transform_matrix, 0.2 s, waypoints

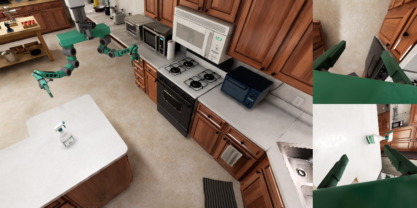R 512 -622 269, 84 7 -53, 53 4 85, 104. L 359 463 112, 0 0 -100, 0 100 0, 104. Base. Camera 2117 -528 1394, -55 42 -72, 61 79 0
right matrix: -0.083 0.528 0.845 0.512 0.997 0.041 0.072 -0.622 0.004 0.848 -0.530 0.269; gripper: 0.104
left matrix: -1.000 0.000 0.002 0.359 0.000 1.000 0.002 0.463 -0.002 0.002 -1.000 0.112; gripper: 0.104
base: 0.000 0.000 0.000

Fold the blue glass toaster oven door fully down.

right matrix: -0.083 0.527 0.846 0.513 0.997 0.041 0.072 -0.622 0.004 0.849 -0.529 0.269
left matrix: -1.000 0.000 0.003 0.360 0.000 1.000 0.002 0.462 -0.003 0.002 -1.000 0.112
base: 0.010 -0.003 0.016
